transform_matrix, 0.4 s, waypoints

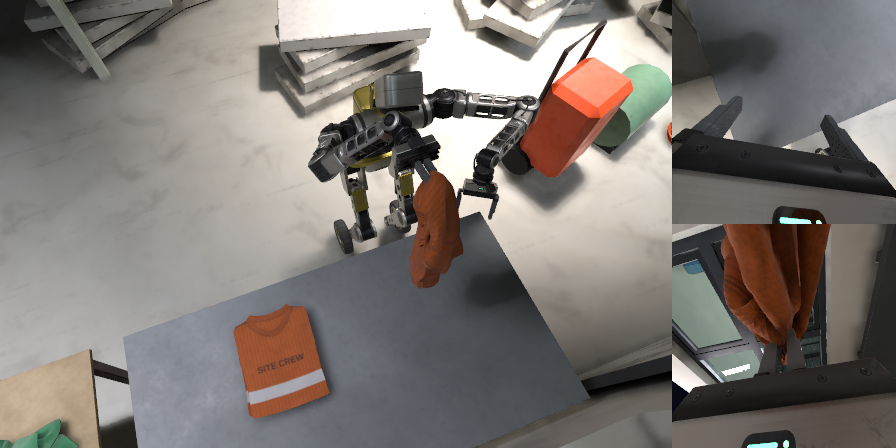R 559 -142 1541, 99 0 11, 0 100 0, 9. L 463 161 1009, 50 -32 -80, -53 -85 0, 110. Base. Camera 1018 -526 2430, -44 13 -89, 35 94 -4
right matrix: 0.110 -0.001 0.994 0.559 0.003 1.000 0.001 -0.142 -0.994 0.003 0.110 1.541; gripper: 0.009
left matrix: 0.682 -0.531 0.503 0.463 -0.426 -0.847 -0.316 0.161 0.594 0.001 -0.804 1.009; gripper: 0.110
base: 0.000 0.000 0.000

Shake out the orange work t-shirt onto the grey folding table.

right matrix: 0.174 0.000 0.985 0.556 0.005 1.000 -0.001 -0.141 -0.985 0.005 0.174 1.564; gripper: 0.004
left matrix: 0.662 -0.542 0.518 0.464 -0.430 -0.840 -0.330 0.164 0.614 -0.004 -0.789 1.006
